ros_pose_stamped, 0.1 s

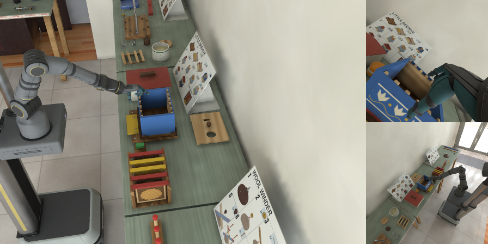R 559 88 208, 34 10 -93, 94 3 35, 61, tips 13 -10 103, 13 89 104, 5 37 64. Base. Camera 552 -1316 1350, 12 72 -69, 99 -16 0
pose: {position: {x: 0.5588, y: 0.0878, z: 0.2083}, orientation: {x: 0.678, y: 0.712, z: 0.157, w: 0.092}}
gripper: {position: 0.0606}
thumb: {thumb_x: 0.0131, thumb_y: -0.0104, thumb_z: 0.1032}
index: {index_x: 0.0133, index_y: 0.0885, index_z: 0.1041}
middle: {middle_x: 0.0051, middle_y: 0.0370, middle_z: 0.0640}
base: {forward: 0.0000, left: 0.0000, turn_left: 0.000}

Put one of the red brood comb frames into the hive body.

pose: {position: {x: 0.5587, y: 0.0852, z: 0.2101}, orientation: {x: 0.680, y: 0.711, z: 0.157, w: 0.090}}
gripper: {position: 0.0553}
thumb: {thumb_x: 0.0126, thumb_y: -0.0039, thumb_z: 0.1042}
index: {index_x: 0.0123, index_y: 0.0855, index_z: 0.1046}
middle: {middle_x: 0.0051, middle_y: 0.0366, middle_z: 0.0629}
